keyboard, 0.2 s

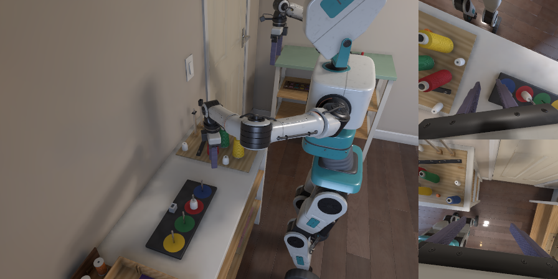R 330 599 1498, 0 100 0, 39 0 92, 128. L -11 829 947, 0 100 0, 15 0 -99, 46. Base. Camera 947, -2 60 80, 100 3 0

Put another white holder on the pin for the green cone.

L> d21 f6 w42
